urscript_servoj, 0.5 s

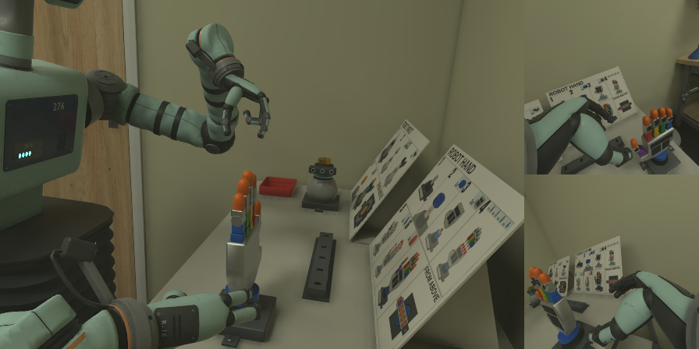R joints 33 53 -4 81 137 -70 25, 571 -281 152, -11 92 -38, 98 16 8, 63, tips 12 1 104, 18 77 105, 3 77 105. L joints 74 29 -22 113 93 -128 121, 522 16 298, 1 -49 -87, -100 -1 -1, 31, tips 13 -9 104, 13 -69 105, 6 -37 62. Torso joints 189. Base. Camera 707 -669 411, -21 94 -26, 97 22 4
servoj([0.5781, 0.9253, -0.0730, 1.4101, 2.3962, -1.2204, 0.4290]) # right
rq_move(55) # right
set_thumb([0.012, 0.001, 0.104]) # right
set_index([0.018, 0.077, 0.105]) # right
set_middle([0.003, 0.077, 0.105]) # right
servoj([1.2980, 0.5113, -0.3765, 1.9783, 1.6288, -2.2371, 2.1089]) # left
rq_move(156) # left
set_thumb([0.013, -0.009, 0.104]) # left
set_index([0.013, -0.069, 0.105]) # left
set_middle([0.006, -0.037, 0.062]) # left
set_torso([0.189])
set_base([0.000, 0.000, 0.0000])

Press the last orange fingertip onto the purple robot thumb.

halt
